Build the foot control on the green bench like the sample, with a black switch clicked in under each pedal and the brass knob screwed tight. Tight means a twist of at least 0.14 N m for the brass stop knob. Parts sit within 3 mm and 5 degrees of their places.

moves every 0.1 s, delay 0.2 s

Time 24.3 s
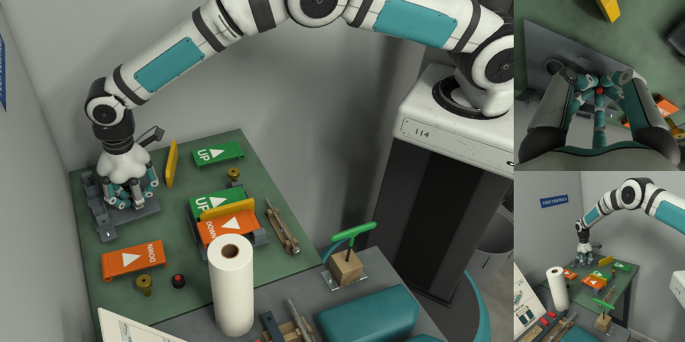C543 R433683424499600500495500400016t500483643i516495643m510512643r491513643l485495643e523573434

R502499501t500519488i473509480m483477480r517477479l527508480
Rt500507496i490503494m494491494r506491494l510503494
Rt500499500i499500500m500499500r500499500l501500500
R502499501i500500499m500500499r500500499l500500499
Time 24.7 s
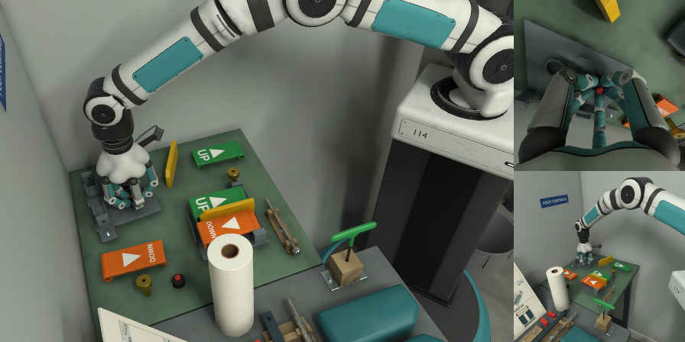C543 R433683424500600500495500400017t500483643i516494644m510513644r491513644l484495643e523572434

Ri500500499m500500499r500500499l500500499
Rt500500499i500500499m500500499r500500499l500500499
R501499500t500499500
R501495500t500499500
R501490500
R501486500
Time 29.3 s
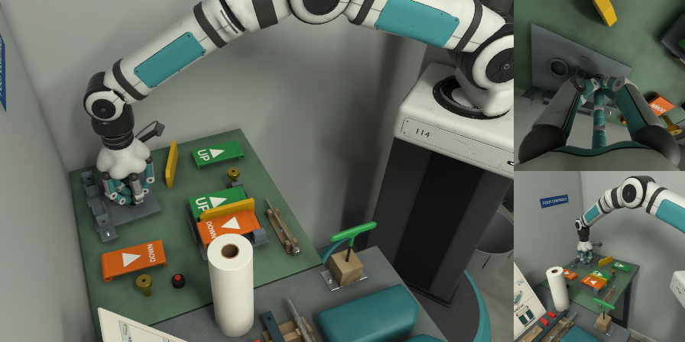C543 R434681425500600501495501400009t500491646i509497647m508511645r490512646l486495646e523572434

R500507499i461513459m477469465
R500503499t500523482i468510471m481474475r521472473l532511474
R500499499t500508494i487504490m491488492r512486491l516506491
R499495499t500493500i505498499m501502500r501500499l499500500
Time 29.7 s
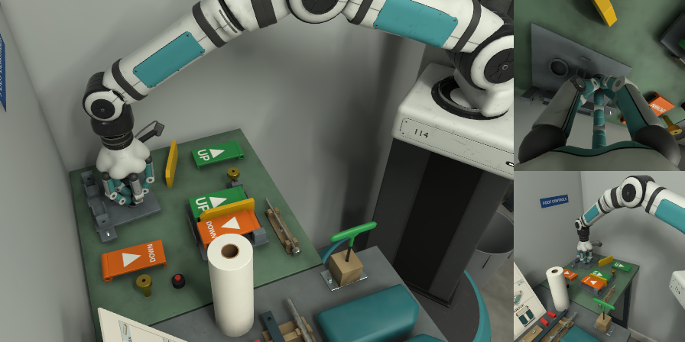C543 R434681425501600501495501400009t500491646i509497647m508511645r490512646l486495646e523571434

R500491499t500495501i504498500m500501501r502499500l501501501
R501489500t500491501i506498500m503505502r499502500l497500501
R502491501t500496501i504499501m502503502r499502501l498499501
Rt500495500i505498500m503504501r497504500l495498500
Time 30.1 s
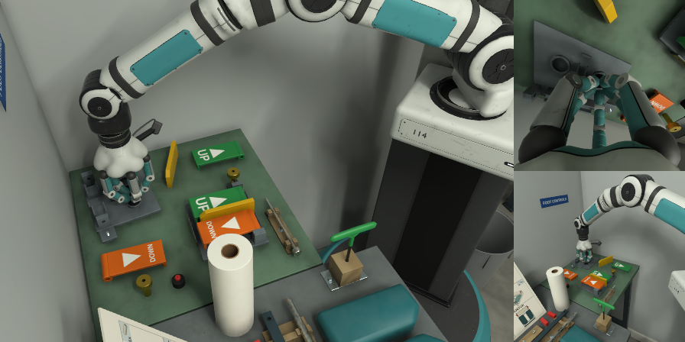C543 R434678425501600501495501400014t500485647i514495646m508512646r491512646l486495647e524569434

Rt500494500i507498500m504506500r495506500l493498500
Rt500493500i508498500m505506500r495507500l492498500
hold
Rl497499500
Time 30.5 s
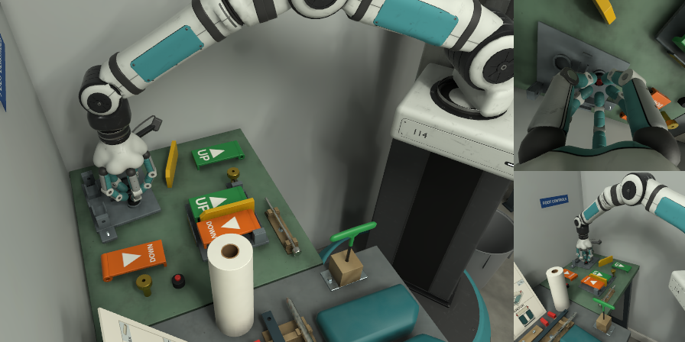C543 R434677425501600501495501400030t500476647i522493646m513518647r486518646l478493647e524569434

Ri501499500
hold
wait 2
R504494496
R507489490
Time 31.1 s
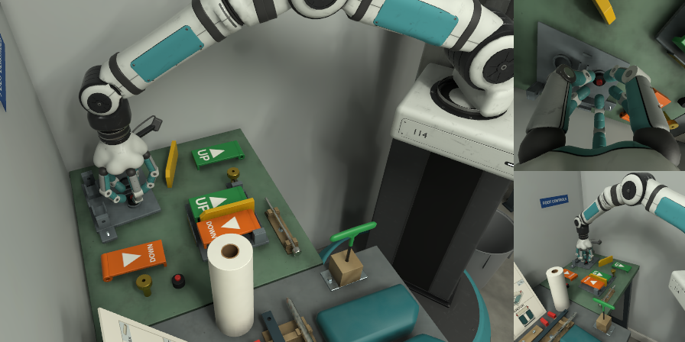C543 R434677425501600501495501400034t500475647i524492646m515520647r485520646l477493647e524569434

R514487479
R520488468
R524491461
R527496458499500500500
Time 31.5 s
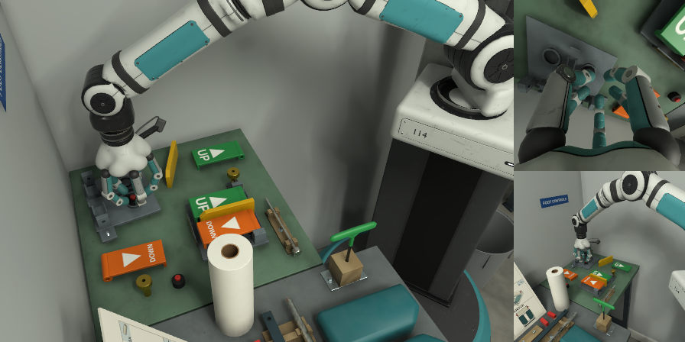C543 R439673416501600501495501400034t500475647i524492646m515520647r485520646l476492647e528562430

R528498458
R528499458
R527499457
R527501457
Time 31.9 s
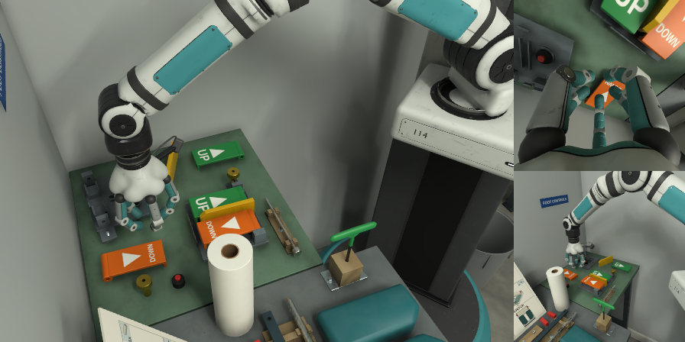C543 R451672397500600500495500400034t500475647i524492646m515520647r485520646l476492647e534555422

R525505461
R522510466
R516510475
R511507484
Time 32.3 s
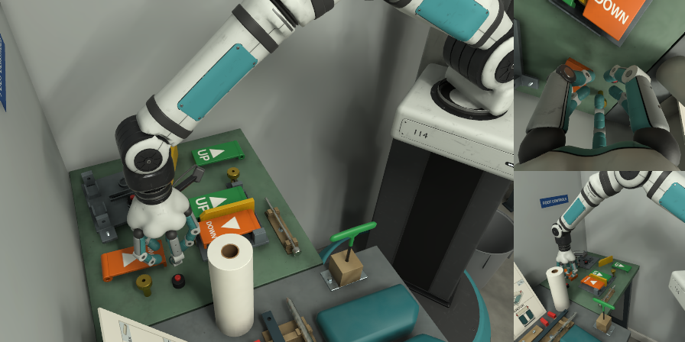C543 R462675379500600500495500400034t500475647i524492646m515520647r485520646l476492647e538554413

R506503493
hold
hold
R500499501
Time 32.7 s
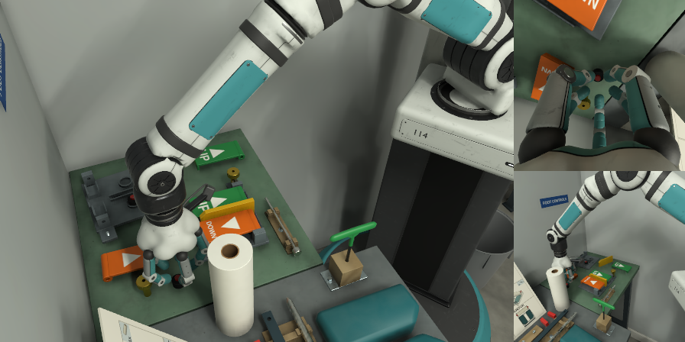C543 R465677375501600500495500400034t500475647i524492646m515520647r485520646l476492647e539554411

hold
R501499500500500501500
hold
hold
hold
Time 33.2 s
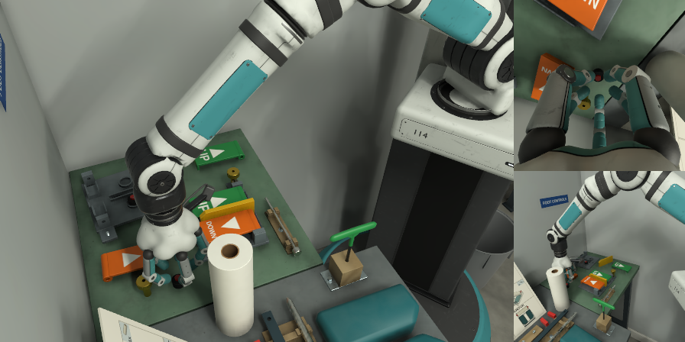C543 R464677375500600500495500400034t500475647i524492646m515520647r485520646l476492647e539554411

R500505502
R499511502500500499500
R499514502
R500513501
